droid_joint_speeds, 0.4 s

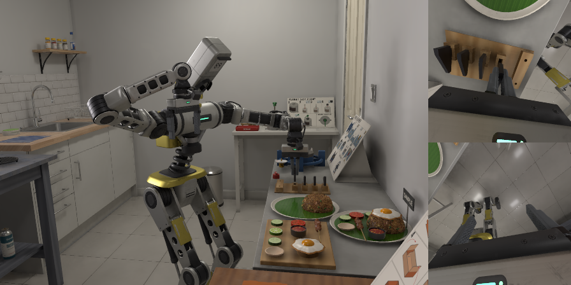R joints 142 69 -105 119 -57 111 -126, 300 -290 325, 0 0 -100, 0 -100 0, 110. L joints 70 51 -72 105 79 -96 -9, 435 229 82, 0 0 -100, -87 -49 0, 7. Torso joints 374. Base. Camera 1213 -1162 534, -65 73 -19, 75 66 -4

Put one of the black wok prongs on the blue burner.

[0.00, 0.00, 0.00, 0.00, 0.00, 0.00, 0.00, 0.00, 0.10, 0.65, 0.11, 0.26, 0.28, -0.05, -0.35, 1.00, 0.000, 0.000, 0.000, 0.000]
